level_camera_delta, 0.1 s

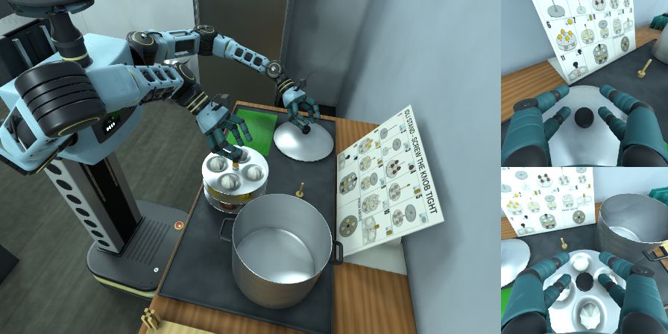R -3 525 550, 70 64 -33, -43 0 -91, 40, tips 19 -28 131, 19 28 131, -19 28 131, -19 -28 131. L 247 644 822, 56 47 -68, -77 0 -64, 41, tips 19 29 131, 19 -29 131, -19 -29 131, -19 29 131. Base. Camera 1556, 4 74 67, 100 -5 0

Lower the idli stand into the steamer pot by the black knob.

R500504499500500500499i500500500m500500500 L500500500500500500501t500500500i500499500m500500500r500500500 B500500500
